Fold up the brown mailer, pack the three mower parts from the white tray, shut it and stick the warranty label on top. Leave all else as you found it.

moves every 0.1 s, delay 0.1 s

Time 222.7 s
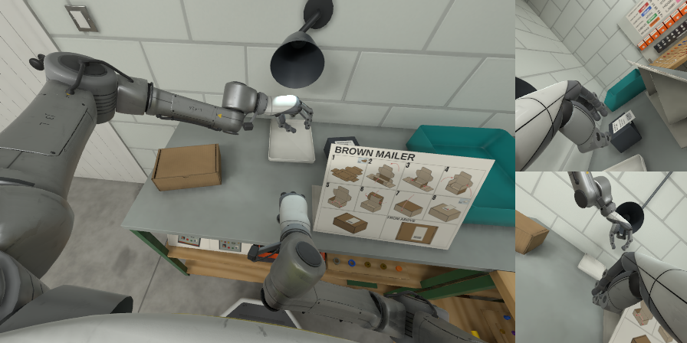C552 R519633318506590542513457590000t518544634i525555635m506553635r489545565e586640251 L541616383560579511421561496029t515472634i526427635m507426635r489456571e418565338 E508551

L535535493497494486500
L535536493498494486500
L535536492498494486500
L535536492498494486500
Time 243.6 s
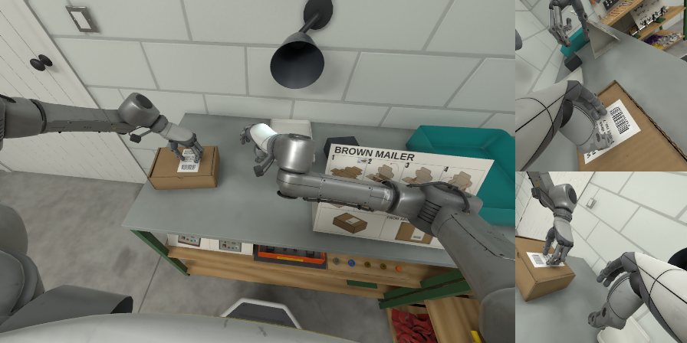C552 R495618365480591535454459579059t512513634i526588636m507589635r489543571e599600300 L436643380500600501400500502035t514475634i526423636m507424635r489456571e376552317 E508551

L499492502t500499500i500501500
L500491517
L501494530
L502505523
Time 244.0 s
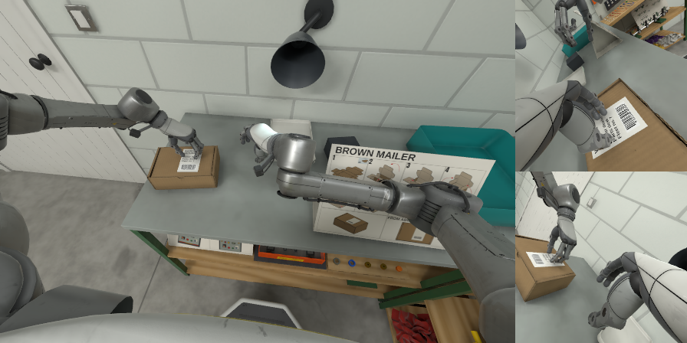C552 R495618365480591535454460579059t512513634i526588636m507589635r489543571e600600299 L436641386500600500400500502034t514475634i525424636m507423636r489456571e380553320 E508551

L502513508
L500511499
hold
hold
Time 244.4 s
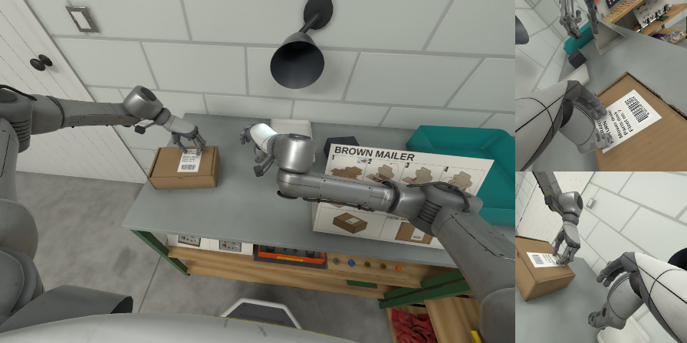C552 R495618365480591535454459579059t512513634i526588636m507589635r489543571e599600300 L436642390500600501400500502034t514475634i525424636m507424635r489456571e382555322 E508551

Li500499500
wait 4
R500500501
hold
Lt500500501
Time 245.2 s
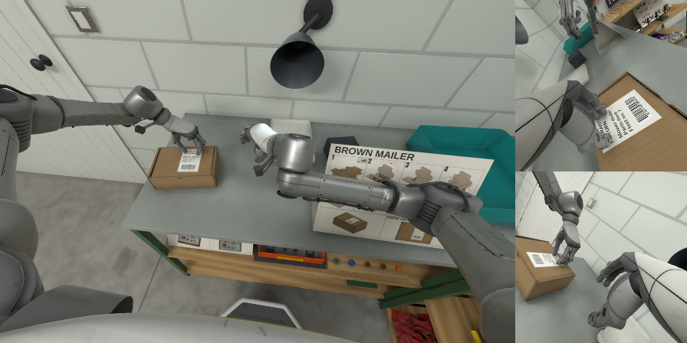C552 R495618365480591535454459579059t512513634i526588636m507589635r489543571e599600300 L436642390500600501400500502034t514475634i525424635m507424635r489456571e382555322 E508551

Lm499499501
hold
Rt500499500i500502500m500501500 L499505498t500502500i500498500m499497501
Rt499495500i500505500m500505500 L499489497t499507500i500494500m500493501
Rt499492500i500508500m500508500 L497470494t498512500i500490500m500488501
Rt498490500i500510500m500510500 L490457484500500496500t498512500i500490500m500489500
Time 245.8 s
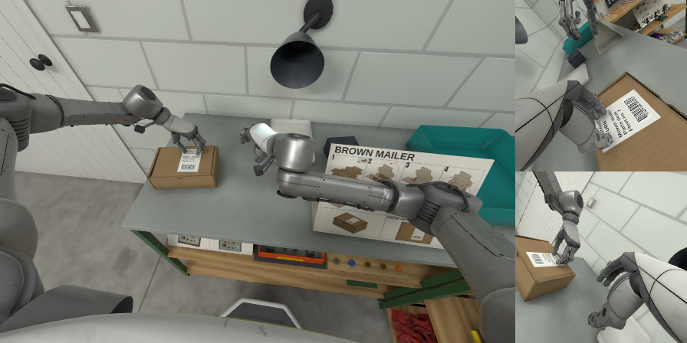C552 R495619365480592535454460579065t512510634i526592636m507592635r489543571e599600299 L435639388500600500400500502043t514478634i525420635m506419636r489456571e380551320 E508551

R501498497501500500500t498490500i500511500m500510500 L482457471500500493500t498510500i500490500m500491500
Rt498489499i500511500m500511500 L475462463499500492500t499509499i500490500m500492499
Rt498490499i499510500m500511500 L472465461499500491500t499509499i500490500m501491499
Rt499491499i499504500m500509500 L471468461499500490500t498510500i500490500m501490500
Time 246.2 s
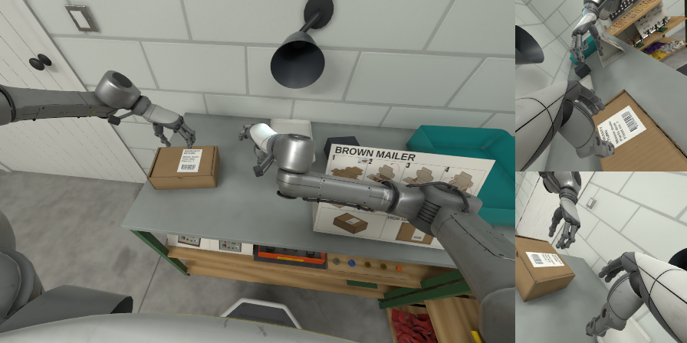C552 R495618365480591536454459579093t510497634i526607636m507606635r489543571e599600299 L427622377509600500400509502069t512492634i526406636m506406635r489456571e366542305 E508551

Ri500504499 L472468461499500490500t498511500i500490500m500489500e476483461
L472468460499500491500t498511500i500489500m500489500e479481459
L474470462499500492500t498510499i500494500m500490500e483483462
Ri500501500 L484480476499500494500i500496500
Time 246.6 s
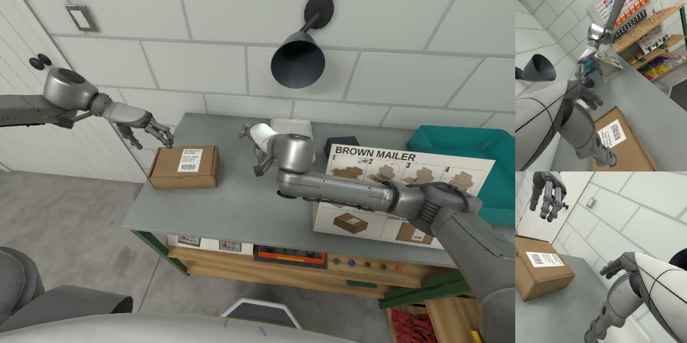C552 R495618365480591535454459579104t509490633i526612635m507612635r489543571e600600299 L414607359523597500403523502101t509508634i526391636m507391636r489456571e356533286 E508551

L495493491i500497499
hold
L501500500
hold
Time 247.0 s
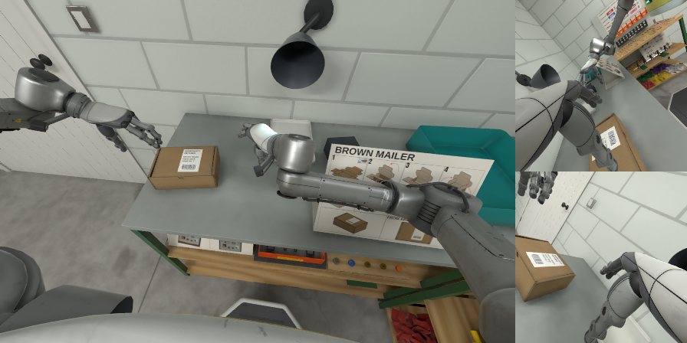C552 R495619365480591535454459579104t509490633i526613635m507612635r489543571e600600299 L413606358526597499403526502103t509510633i526388635m507388636r489456571e356533285 E508551

hold
R501498497 L500498497
R501498496 L500498497
hold
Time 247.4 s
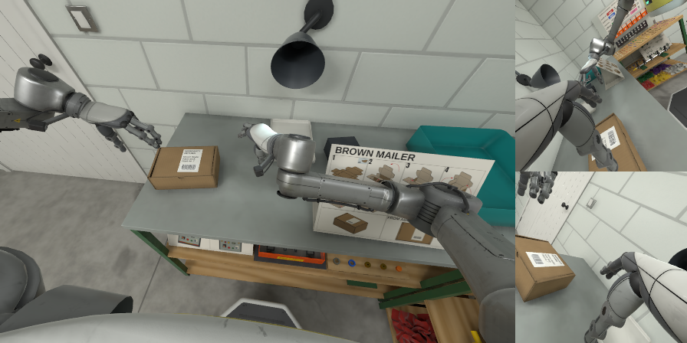C552 R495618365480591536454459579104t509490633i526612635m507612635r489543571e600600299 L412605357526597499403526502103t509510633i526388635m507388636r489456571e355533284 E508551

hold
hold
hold
hold
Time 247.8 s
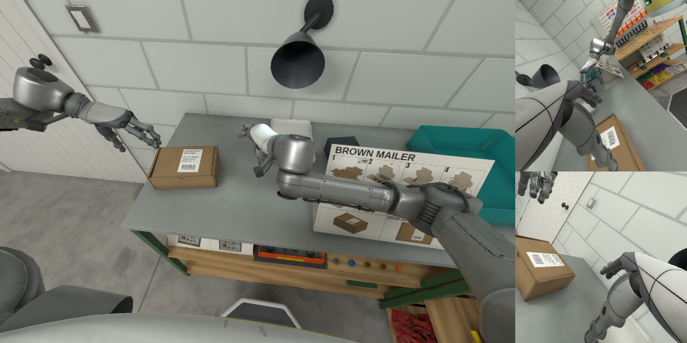C552 R495618365480591535454459579104t509490633i526612635m507612635r489543571e600600299 L412605357526597499403526501103t509510633i526388635m507388636r489456571e355533284 E508551

hold
hold
hold
hold
